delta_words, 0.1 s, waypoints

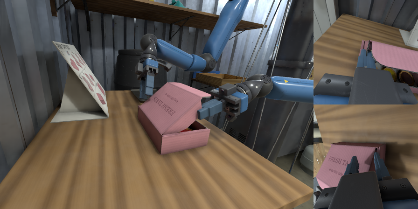R -31 143 529, 1 83 -56, -43 51 74, 40. L 132 143 373, -87 32 -37, -40 -4 92, 2. Base. Camera 1068, 2 32 95, 100 -7 0

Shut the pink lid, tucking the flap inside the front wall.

R right 2 down 28 near 11 tipright 1 L up 1 away 1 tipaway 0 close 1 B500499500
